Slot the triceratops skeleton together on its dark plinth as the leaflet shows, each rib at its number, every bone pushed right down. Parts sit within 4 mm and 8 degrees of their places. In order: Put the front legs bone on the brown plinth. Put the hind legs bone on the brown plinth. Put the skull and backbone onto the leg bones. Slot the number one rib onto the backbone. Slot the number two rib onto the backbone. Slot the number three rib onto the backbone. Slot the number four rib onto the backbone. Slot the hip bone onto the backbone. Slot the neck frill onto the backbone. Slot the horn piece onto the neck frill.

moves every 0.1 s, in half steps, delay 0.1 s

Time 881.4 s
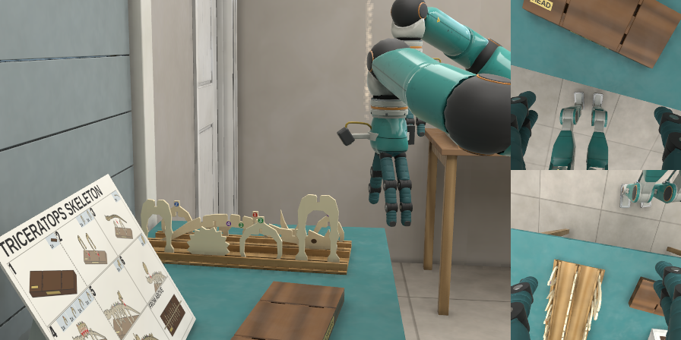C511 R579543608500600501508501400126t500425646i512574647m488574647e634510651 L553567521500600500491500600126t500575645i512426647m488426647e567522449

hold
B502498501
B507493502
B514487505
B520480507
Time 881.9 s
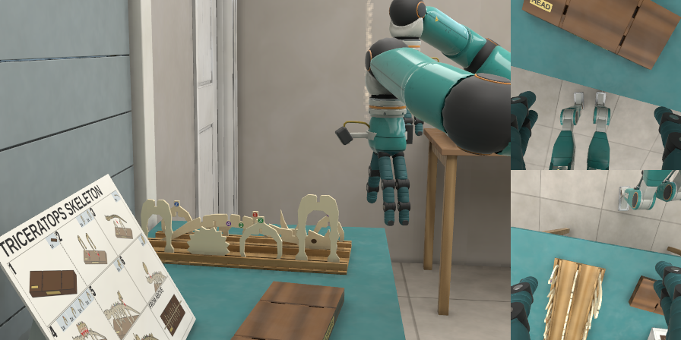C511 R576543609499600501509501400126t500425646i512574647m488574647e630510653 L550566522500600500490500600126t500575645i512426647m488426647e564522451

B526475509
B530471510
B533468511
B535467512
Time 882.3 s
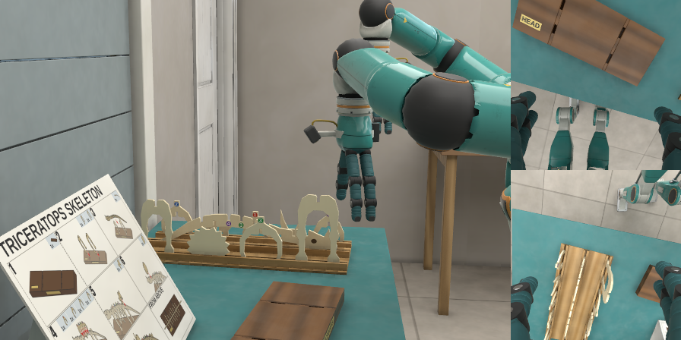C511 R559543618500600501512501401126t500425646i512574647m488574647e612510664 L536567530500600500487500599126t500575645i512426647m488426647e553522459

B535467512
B533468511
B531470511
B527474509
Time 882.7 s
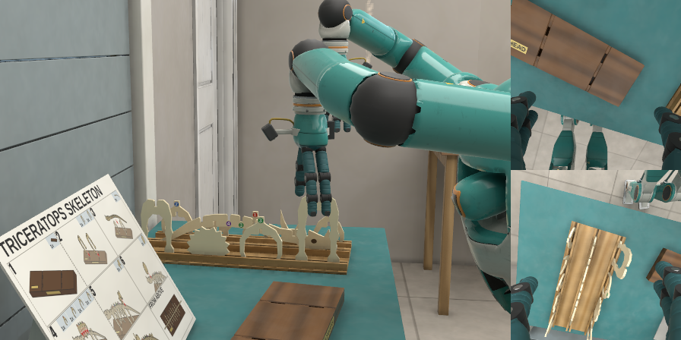C511 R539543627500600501516501401126t500425646i512574647m488574647e591510674 L519567539500600500484500599126t500575645i512426647m488426647e539522468

B522479507
B515485505
B508492504
hold
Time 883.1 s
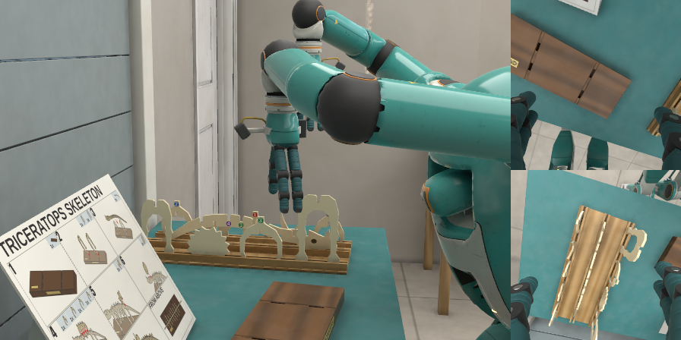C511 R529543632500600500517500402126t500425646i512574647m488574647e580510680 L510567543500600500482500598126t500575645i512426647m488426647e532522473

hold
hold
hold
hold
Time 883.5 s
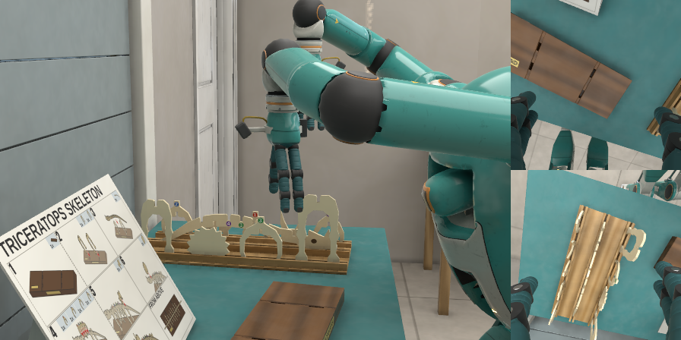C511 R529543631500600501517501402126t500425646i512574647m488574647e580510679 L511567542500600500482500598126t500575645i512426647m488426647e532522472

hold
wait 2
R500502500
R497504499
R497504499499498498500
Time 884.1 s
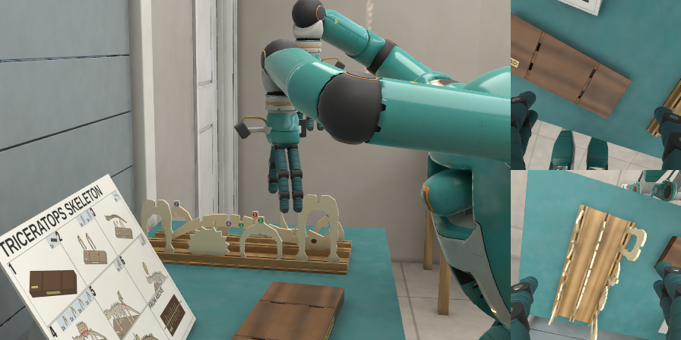C511 R529543631500600501517501402126t500425646i512574647m488574647e580510679 L511567542500600500482500598126t500575645i512426647m488426647e532522472

R499504498e494508500
R499504496498498501500e494510500
R497504497498498501500e494508500
R497506497499498498500e494504500
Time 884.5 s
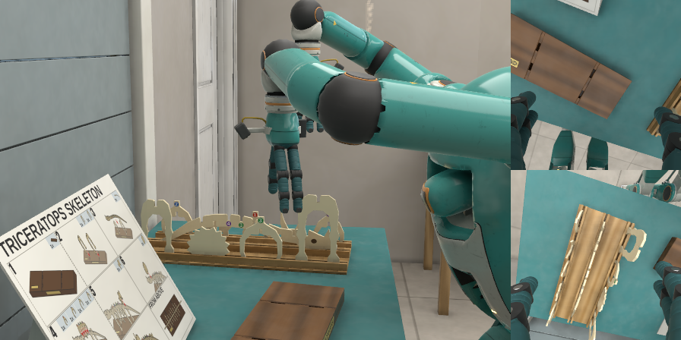C511 R529544630500600500519500402126t500425646i512574647m488574647e579512680 L511567542500600500482500598126t500575645i512426647m488426647e532522472

R497506497499498498500e491506499
R495506498e492510501
R494506496500496500500e491506499
R494508496e491506499
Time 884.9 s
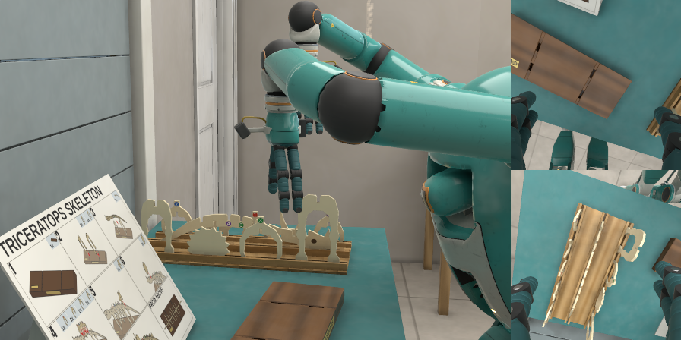C511 R528546630501600499520499402126t500425646i512574647m488574647e577513679 L511567542500600500482500598126t500575645i512426647m488426647e532522472

R494508496499496498500e491506499
R493506494499496498500e489506498
R493506494499496498500e489506498
R493506494500496500500e489506498
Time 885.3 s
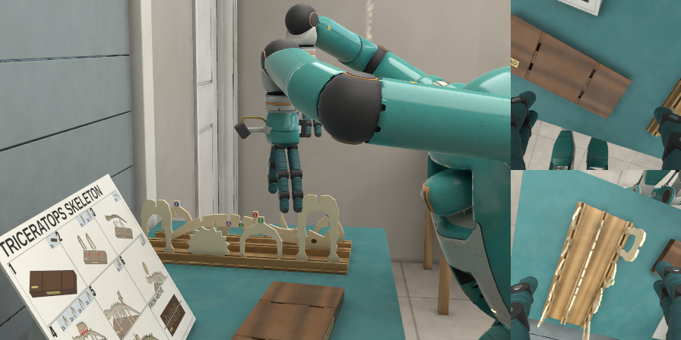C511 R526547629502600499523499403126t500425646i512574647m488574647e574515679 L511567542500600500482500598126t500575645i512426647m488426647e532522472

R492506495500496500500e489506498
R492508495500496500500e485504495
R491506493502496499500e486504497
R491504493502494499500e485500495
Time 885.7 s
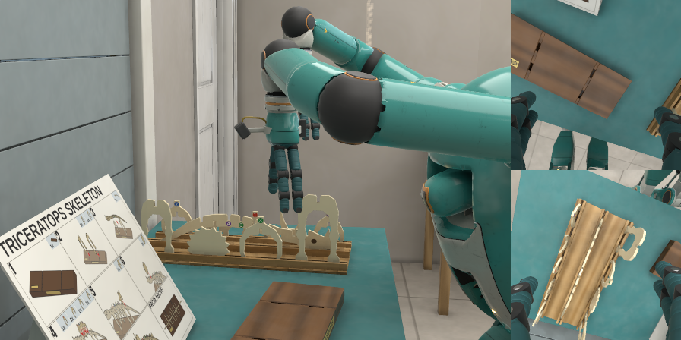C511 R524549627502600499526499404126t500425646i512574647m488574647e572515678 L511566542500600500482500598126t500575645i512426647m488426647e532522472

R490504495502494499500e488500496
R490502495503496501500e490496495
R490502495503498501500e487498494
R490502497504498500500e487498494
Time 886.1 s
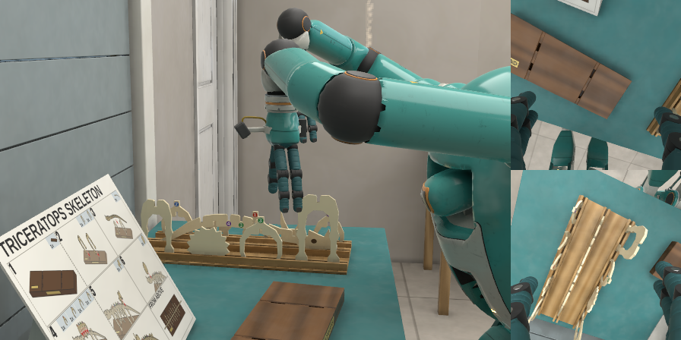C511 R522549626502600501530500405126t500425646i512574647m488574647e569515677 L511567542500600500482500598126t500575645i512426647m488426647e532522472

R489500498504496500500e487496494
R489498500e489494494
R489496500504498500500e492490495
R490498502504498500500e491490493
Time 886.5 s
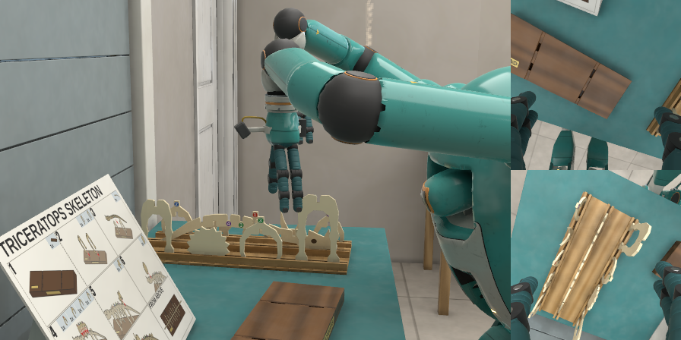C511 R520549626502600504532503405126t500425646i512574647m488574647e566514676 L511566542500600500482500598126t500575645i512426647m488426647e532522472

R490494502504498500500e494490496
R491494504505500502500e497492497
R490492506e497492497
R490494508504500500500e497490497
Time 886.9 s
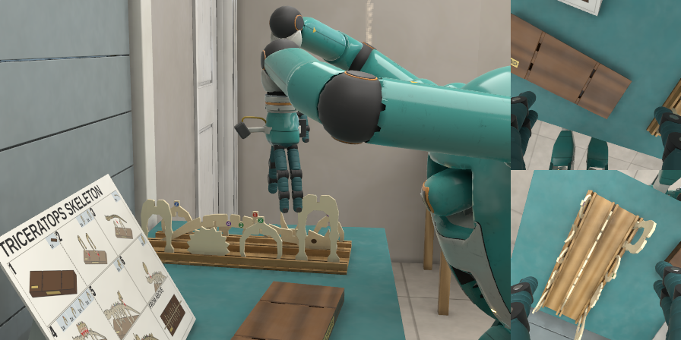C511 R518548627501600508532507406126t500425646i512574647m488574647e565512675 L511567542500600500482500598126t500575645i512426647m488426647e532522472

R490492508505502502500e501488497
R493490509e503490497
R494490511503502501500e506488498
R494490513503504503500e506492498
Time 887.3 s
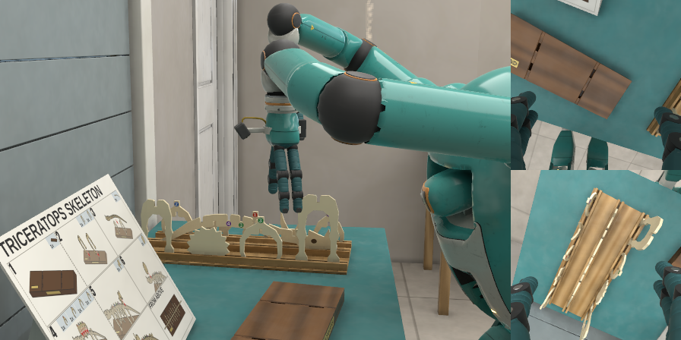C511 R516546629501599510531510406126t500425646i512574647m488574647e566509674 L511567542500600500482500598126t500575645i512426647m488426647e532522472

R495490515503504503500e508492499
R495490515501504502500e509492501
R497492514501504502500e511494502
R499490515501504502500e511494502
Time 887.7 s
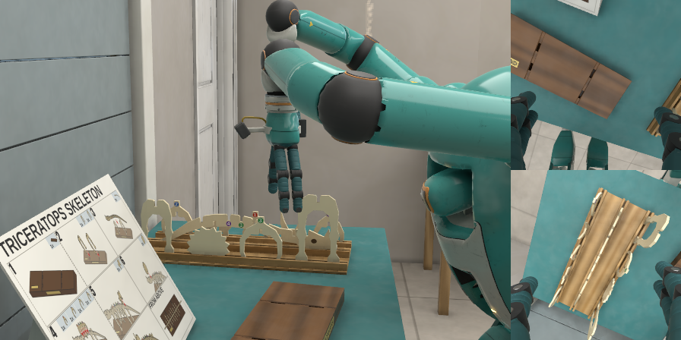C511 R515544632500599512528511405126t500425646i512574647m488574647e567507674 L511567542500600500482500598126t500575645i512426647m488426647e532522472

R500490517501504502500e510494503
R499494515500504500500e510496503
R499494515498504501500e510500503
R499496515498504501500e510502505
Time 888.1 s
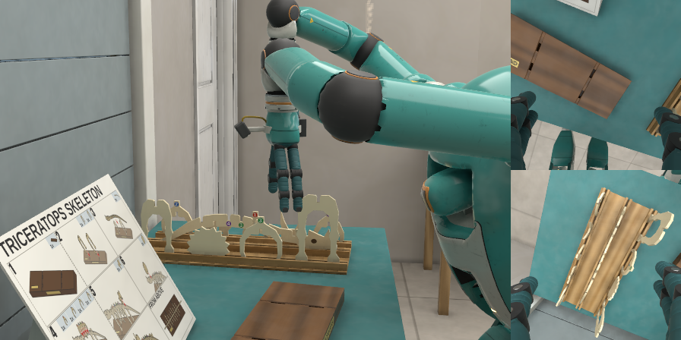C511 R515542636499599512525512404126t500425646i512574647m488574647e570507675 L511567542500600500482500598126t500575645i512426647m488426647e532522472

R501494514499504503500e510502505
R503498514498504501500e510502505
R503498514497504499500e510504505
R501498513496504500500e510504505
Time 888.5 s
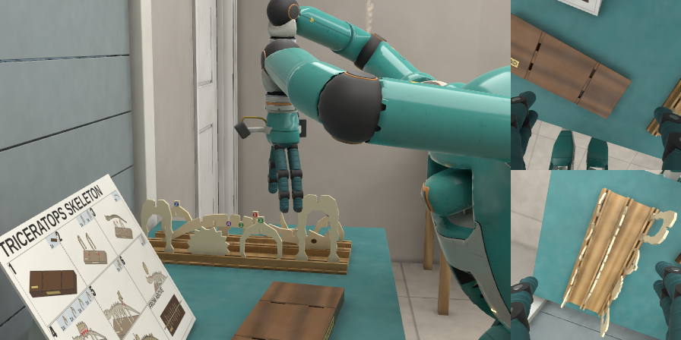C511 R515541639499599510522510403126t500425646i512574647m488574647e572507676 L511567542500600500482500598126t500575645i512426647m488426647e532522472

R502500512496504501500e508506503
R502500510498504501500e508506505
R504502509497502499500e506506504
R503502507496502500500e508506503
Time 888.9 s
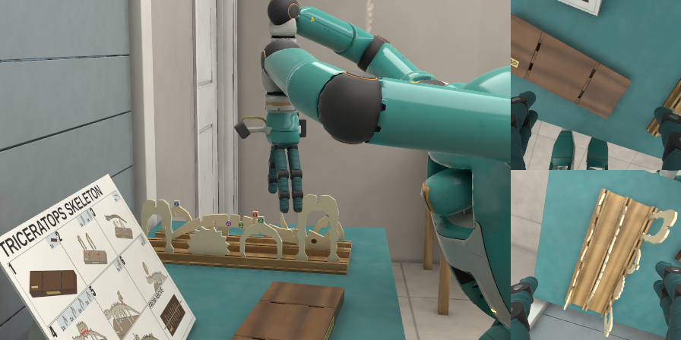C511 R515541641499600508519508402126t500425646i512574647m488574647e574508677 L511566542500600500482500598126t500575645i512426647m488426647e532522472

R503502507496502500500e506510504
R503504507496502500500e506510504
R500502506e505504502
R501504504497502499500e503506503
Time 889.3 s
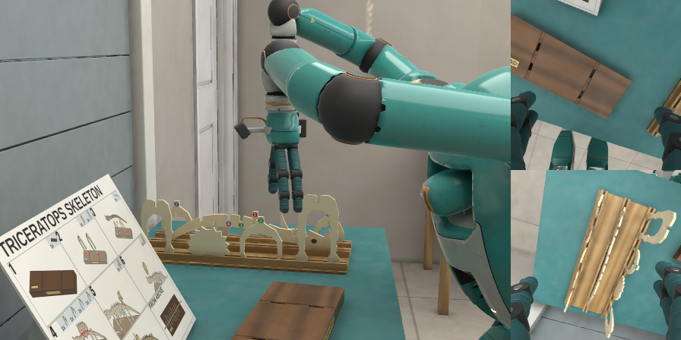C511 R516542643499600504518504402126t500425646i512574647m488574647e576510677 L511567542500600500482500598126t500575645i512426647m488426647e532522472

R501504504e501508504
R501504504496500500500e503508503
Re503508503
R501504502497500499500
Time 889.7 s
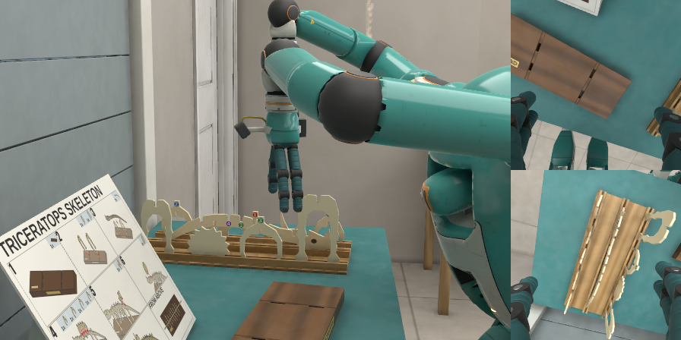C511 R516543643500600502517502402126t500425646i512574647m488574647e576512678 L511567542500600500482500598126t500575645i512426647m488426647e532522472

hold
R501502502
R503502501498500501500
hold
